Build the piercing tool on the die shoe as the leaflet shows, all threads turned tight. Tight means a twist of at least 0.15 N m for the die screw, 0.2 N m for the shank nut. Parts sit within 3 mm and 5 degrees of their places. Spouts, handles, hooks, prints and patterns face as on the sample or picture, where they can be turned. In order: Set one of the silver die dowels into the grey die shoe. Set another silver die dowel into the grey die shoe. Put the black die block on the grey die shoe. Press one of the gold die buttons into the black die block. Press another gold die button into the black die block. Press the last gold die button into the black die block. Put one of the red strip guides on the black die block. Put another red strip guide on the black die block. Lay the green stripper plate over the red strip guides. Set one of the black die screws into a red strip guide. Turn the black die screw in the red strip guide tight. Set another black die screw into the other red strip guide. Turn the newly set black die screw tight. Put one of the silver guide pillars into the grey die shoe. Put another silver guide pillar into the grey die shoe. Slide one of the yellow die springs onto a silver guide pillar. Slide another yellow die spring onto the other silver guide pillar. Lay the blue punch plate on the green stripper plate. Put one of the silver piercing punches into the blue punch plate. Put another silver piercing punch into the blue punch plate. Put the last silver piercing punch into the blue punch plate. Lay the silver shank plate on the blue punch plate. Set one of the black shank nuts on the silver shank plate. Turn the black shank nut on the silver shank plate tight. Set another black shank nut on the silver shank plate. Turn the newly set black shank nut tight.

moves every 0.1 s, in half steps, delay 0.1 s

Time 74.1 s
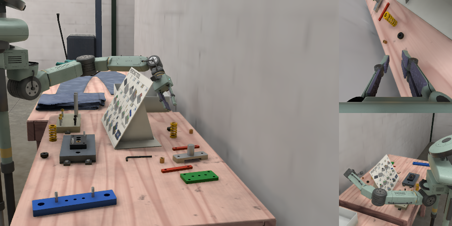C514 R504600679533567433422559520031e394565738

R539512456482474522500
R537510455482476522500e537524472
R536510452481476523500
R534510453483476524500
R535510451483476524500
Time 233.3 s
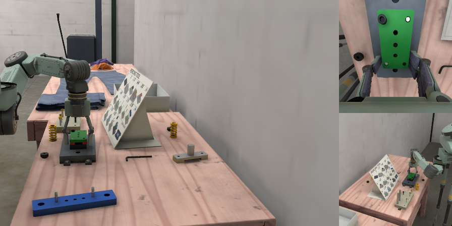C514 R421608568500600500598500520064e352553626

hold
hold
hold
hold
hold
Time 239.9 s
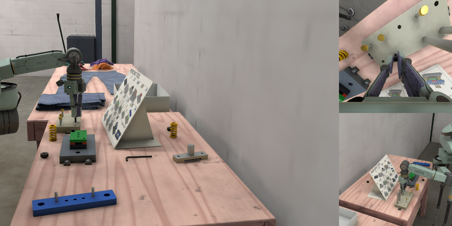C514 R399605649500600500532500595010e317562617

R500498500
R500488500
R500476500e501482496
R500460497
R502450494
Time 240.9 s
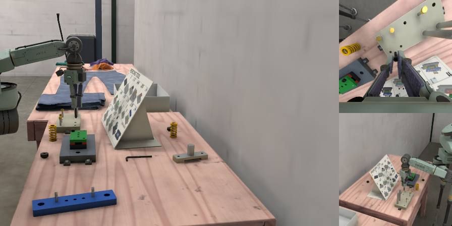C514 R402592641500600500532500595010e319555615

R535478395e515470496
R536476391e521464495
R536476391e529468501
R538478392e542490517
R538480392e549490520
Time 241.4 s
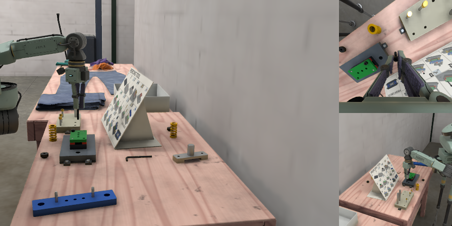C514 R411587614500600501532499595010e323546614

R538482392e554478514
R536486391e565486519
R536492391e572486519
R537496393e580486518
R532498407e580490515
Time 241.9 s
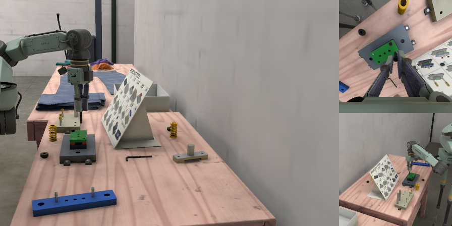C514 R420583586500600501532499595010e338542618

R527504421e579502517
R518514447e562518520
R512522467e541518515
R506522485e517514510
R502518497
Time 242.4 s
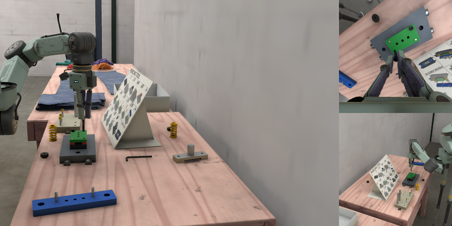C514 R425584569500600500532500595010e355543622

R500512500
R500506500
R500502500
hold
hold
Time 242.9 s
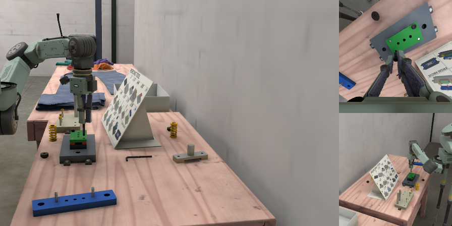C514 R426588568500600500532500595010e356544623

hold
R500502500
R499506502
R500510503
R500512503
R500512500
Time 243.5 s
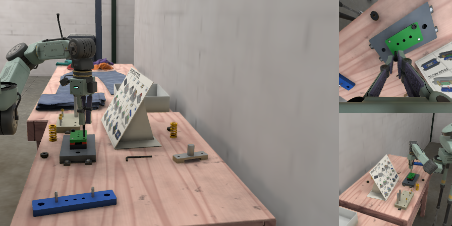C514 R426589569500600500532500595010e356545623

R498512499
R498512499
R500510500
R500510500
R500510500
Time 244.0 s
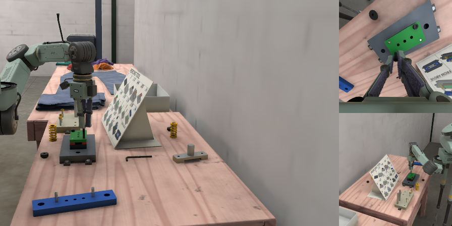C514 R426592569500600500532500595010e356546624

R500512500
R500512500
R500512500
R500510500
R500510500
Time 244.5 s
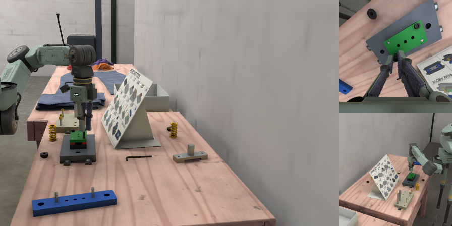C514 R426595569500600500532500595010e356547624

R500510500
R500512500
R500512500
R500512500
R500510500
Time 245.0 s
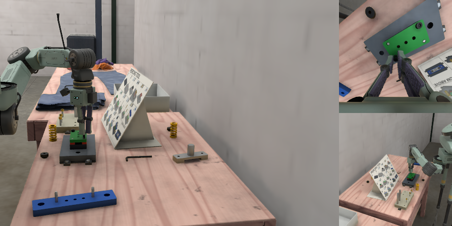C514 R426598569500600500532500595010e356548625

R500510500e497496498
R500510500e497496498
R500512500
R502512501
R500500500
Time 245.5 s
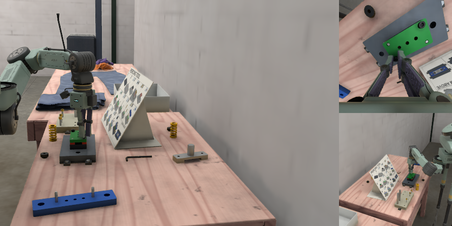C514 R426600568500600500532500595010e356548625

R500500503
hold
hold
hold
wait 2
R500502503500512500500
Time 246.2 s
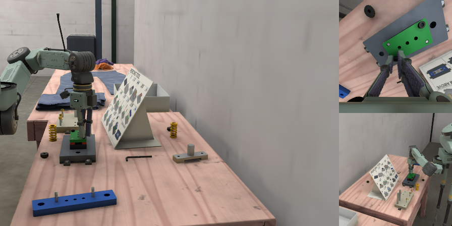C514 R426600568500600500532500595010e356549625

R500502503500528500500
R500502503500560500500e520536514
R500504503500588500500
R500504503501602498500e521540512
R500504503501604498500e509518504
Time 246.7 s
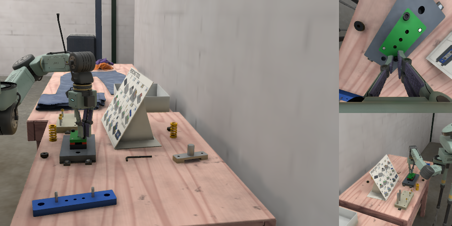C514 R426600568500600499572501569010e359556628

R500504503502604501500e502502501
R500504503502606501500e502500501
R500504503500608500500e500502500
R500504503500606500500e499504502
R500504503500606500500e498500499
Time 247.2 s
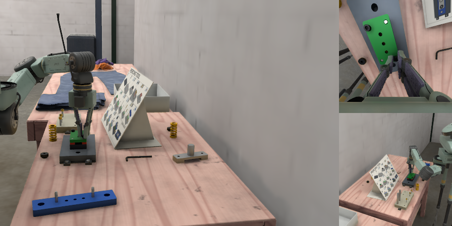C514 R426600568500600500599500484010e361558628

R500504503500606500500e500502500
R500504503500608500500e500502500
R500504503500606500500e500500500
R502504501500606500500e503506502
R502504501501604498500e502504501
